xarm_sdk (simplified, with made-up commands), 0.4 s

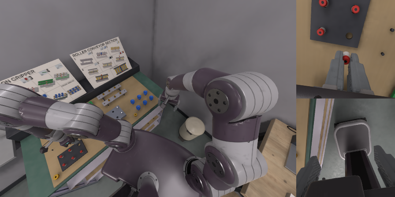R 347 36 1062, 0 0 -100, 0 -100 0, 94. L -55 509 947, -1 0 -100, 42 91 0, 12. Base. Camera 5 30 1629, 51 21 -83, 38 -92 0
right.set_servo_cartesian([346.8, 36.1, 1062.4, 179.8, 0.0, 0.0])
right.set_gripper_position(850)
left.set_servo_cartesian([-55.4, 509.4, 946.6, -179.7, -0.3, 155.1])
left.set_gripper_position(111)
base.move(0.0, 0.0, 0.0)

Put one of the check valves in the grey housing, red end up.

right.set_servo_cartesian([347.2, 36.1, 1062.3, 179.9, 0.1, 0.0])
left.set_servo_cartesian([4.7, 466.4, 1001.8, -179.7, 0.3, 154.6])
left.set_gripper_position(0)
